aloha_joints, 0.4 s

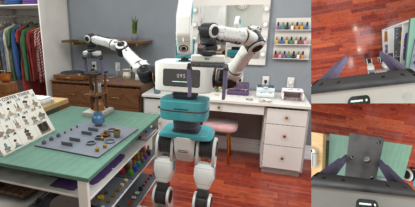R joints 53 137 -87 32 116 -98 78, -232 -753 315, -15 -1 -99, 1 100 -1, 122. L joints 138 25 -123 72 -47 97 -144, 497 195 375, 0 0 -100, 0 -100 0, 128. Torso joints 391. Base. Camera 1695 383 654, -92 -31 -25, -32 95 0
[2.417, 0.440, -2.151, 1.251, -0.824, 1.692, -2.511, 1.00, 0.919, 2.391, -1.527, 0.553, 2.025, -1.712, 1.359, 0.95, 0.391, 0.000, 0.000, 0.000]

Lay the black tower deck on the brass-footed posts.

[2.417, 0.440, -2.151, 1.251, -0.824, 1.691, -2.511, 1.00, 0.929, 2.398, -1.531, 0.575, 2.020, -1.702, 1.370, 0.88, 0.392, 0.000, 0.000, 0.000]
